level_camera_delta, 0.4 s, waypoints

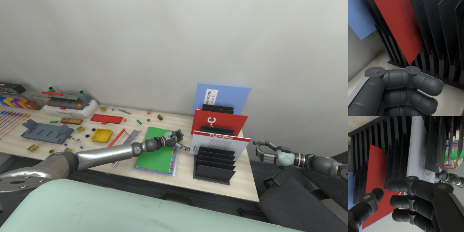R 430 589 261, -74 45 50, -57 -2 -82, 12, tips 0 -42 145, 23 -13 126, 0 -13 126, -23 -13 126. L 62 669 396, 83 32 46, 37 31 -87, 55, tips 0 94 133, 23 22 98, 0 22 98, -23 22 98. Base. Head 10 50. Camera 797, 0 77 64, 100 0 0

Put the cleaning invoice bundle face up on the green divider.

R476500504500500500501t500499500i500500501m500500501r500501501 L535498491502495500501t500500500i500500501m500500500r500500500
